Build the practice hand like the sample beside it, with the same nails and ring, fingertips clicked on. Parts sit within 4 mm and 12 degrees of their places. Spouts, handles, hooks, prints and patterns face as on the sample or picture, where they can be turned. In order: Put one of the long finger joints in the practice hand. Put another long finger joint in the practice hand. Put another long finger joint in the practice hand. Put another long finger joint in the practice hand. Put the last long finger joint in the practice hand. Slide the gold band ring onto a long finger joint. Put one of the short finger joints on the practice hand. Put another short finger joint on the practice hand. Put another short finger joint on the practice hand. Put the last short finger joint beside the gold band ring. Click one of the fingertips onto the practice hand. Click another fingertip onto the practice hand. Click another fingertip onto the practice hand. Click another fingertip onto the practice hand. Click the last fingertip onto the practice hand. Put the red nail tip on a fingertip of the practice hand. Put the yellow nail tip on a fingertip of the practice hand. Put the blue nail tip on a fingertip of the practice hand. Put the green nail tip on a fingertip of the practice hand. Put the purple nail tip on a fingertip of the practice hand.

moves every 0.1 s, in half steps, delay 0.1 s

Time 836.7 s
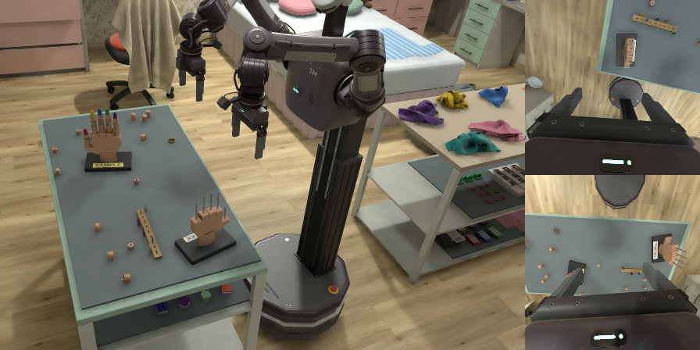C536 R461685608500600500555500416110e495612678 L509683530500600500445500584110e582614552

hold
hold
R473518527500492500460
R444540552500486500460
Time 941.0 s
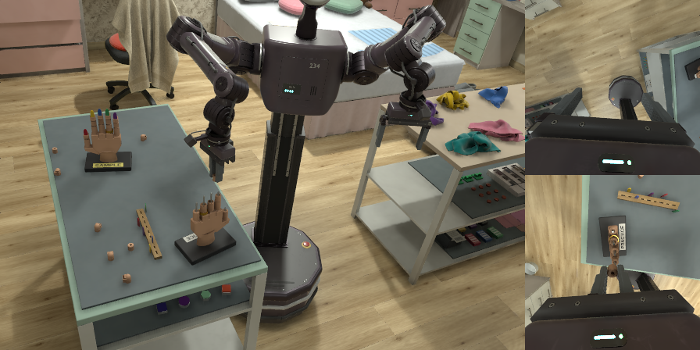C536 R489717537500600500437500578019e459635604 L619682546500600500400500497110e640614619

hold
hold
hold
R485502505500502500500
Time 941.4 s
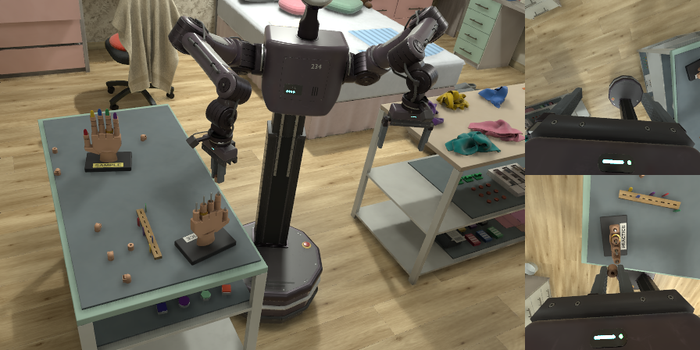C536 R490717537500600500437500577019e459635604 L620682546500600500400500497110e640614619

R472510505500504500500
R478524504
R493534505
R500536503
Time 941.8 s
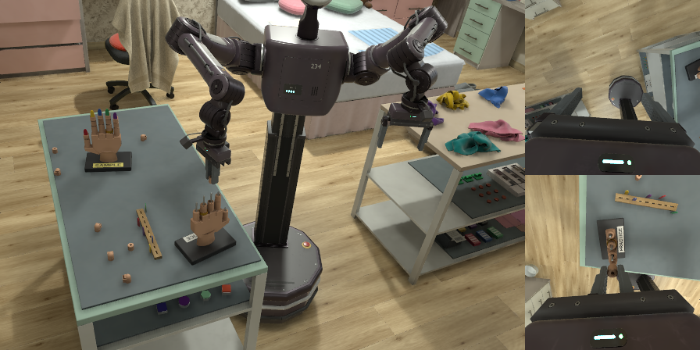C536 R485721537500600500438500579019e456637605 L620682546500600500400500497110e640614619

R503532503
R501532501
R500534503
R500536503
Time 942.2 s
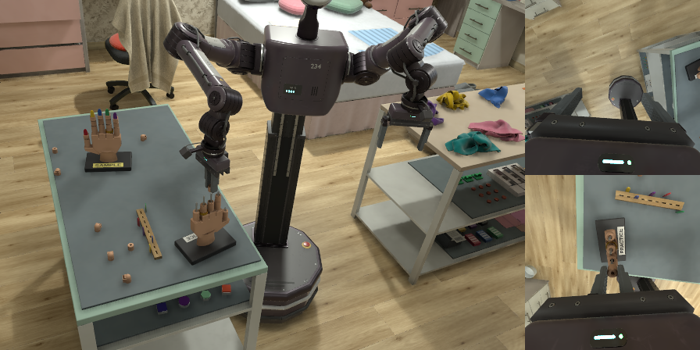C536 R486729537500600500438500579019e455641603 L620682546500600500400500497110e640614619

R499538504
R499530504
R499522504
R499510504
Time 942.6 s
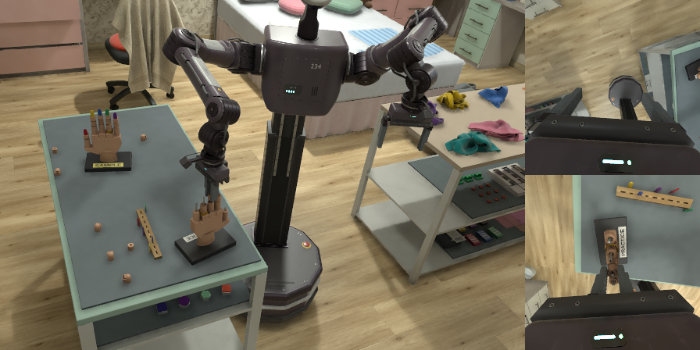C536 R486736537500600500438500579019e455644602 L620682545500600500400500497110e640614619

hold
hold
R499500504500500500513
hold
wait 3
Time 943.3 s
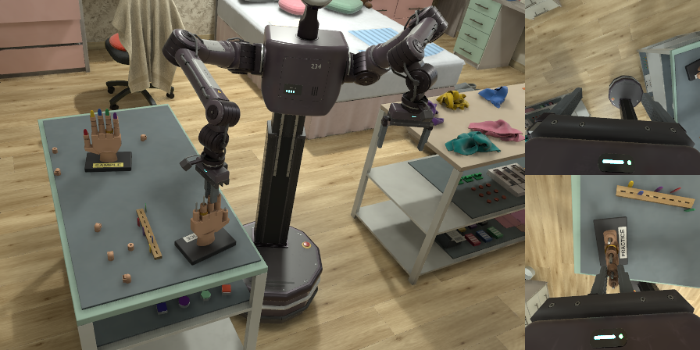C536 R486737537500600500438500579022e454644602 L620682546500600500400500497110e640614619

hold
R501478501
R503440503e513472503
R503434503e514468505
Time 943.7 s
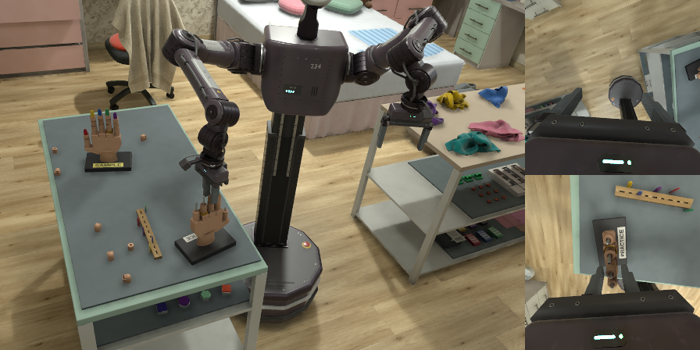C536 R485734537500600500438500579032e455641603 L619682545500600500400500497110e640614619

R502466504
hold
R499500501
hold
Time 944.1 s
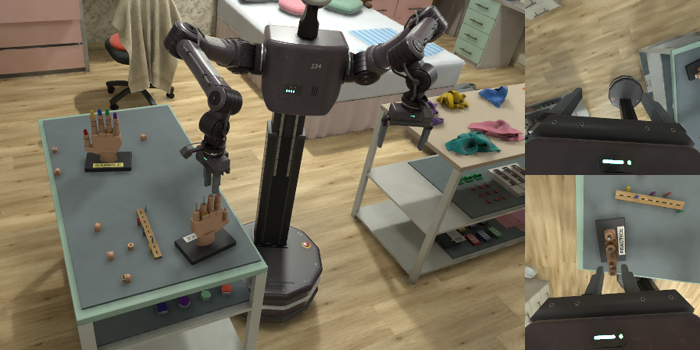C536 R486727537500600500438500579032e455639604 L620682546500600500400500497110e640614619

hold
R502498504
B494496500
B484488499
